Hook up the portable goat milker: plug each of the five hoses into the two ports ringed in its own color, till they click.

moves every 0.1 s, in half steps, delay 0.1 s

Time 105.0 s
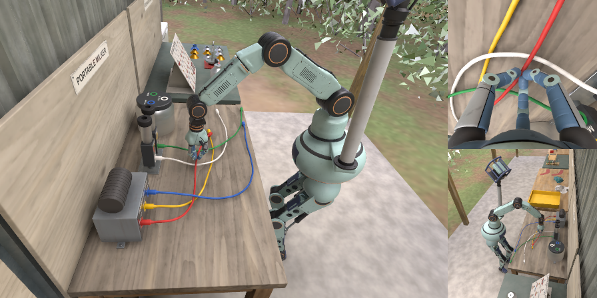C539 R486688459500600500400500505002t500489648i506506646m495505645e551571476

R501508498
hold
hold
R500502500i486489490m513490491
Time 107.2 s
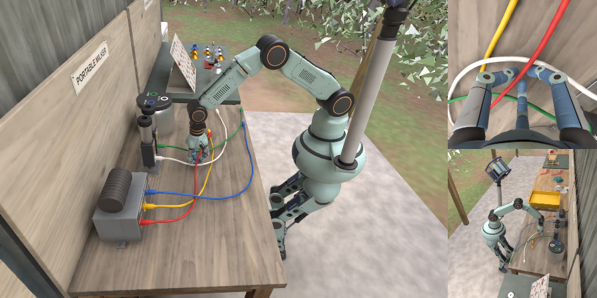C539 R486691459500600500400500505015t500485647i514508647m486508647e550573475

Rt500505500i495497500m505498500
Rt500505500i495497500m505498500
Rt500506499i494496499m505497499
Rt500502499i493495498m506496499
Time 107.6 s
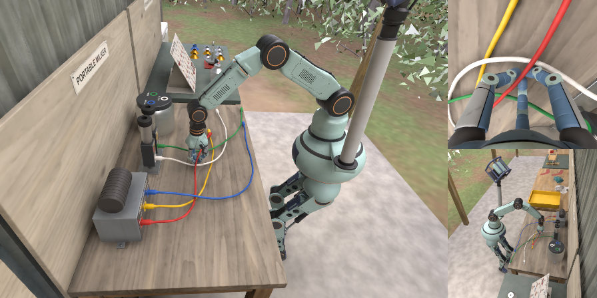C539 R486691459500600500400500505008t500489648i511507648m490506648e550573475

Ri497497498m505497499
Rt500509496i490493494m509494495
Rt500514493i484490490m514491490
R500496500t500518491i480488487m518489487
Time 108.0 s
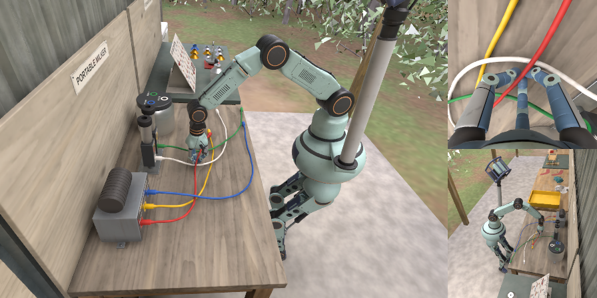C539 R486691459500600500400500505006t500488648i509506648m492505648e550573475

R499480498500494500500
R499460496500486500500t500515492
R500442492500480500500
R501430487500476500500
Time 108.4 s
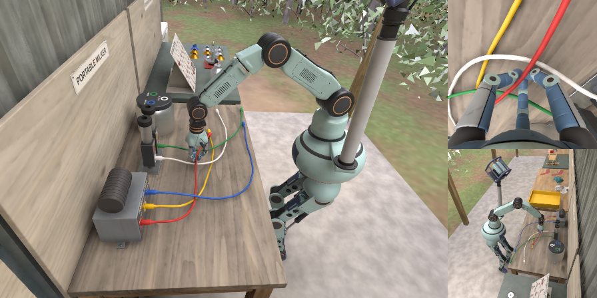C539 R486687458500600500400500500001t500492646i506506647m493506647e552570475

R501418481500472500500
R500412479500472500500
R498408486500474500500
R495420497500476500500
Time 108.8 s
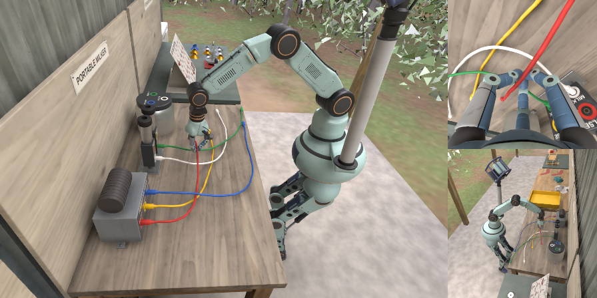C539 R487670455500600500402500481000t500492646i506506647m494506646e558562475

R494482516499486498500
R494550531
R496586524
R499592513
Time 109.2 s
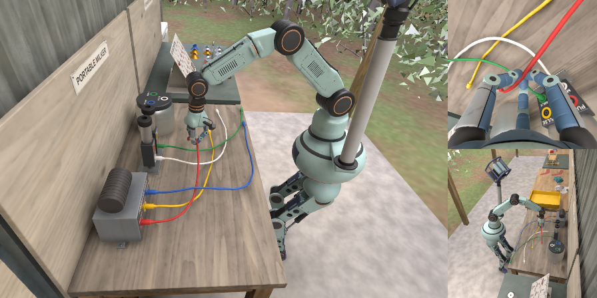C539 R486665457500600500405500470000t500492646i506506647m494506646e559561477

R503586503
R502578501
R501564502
R501550502
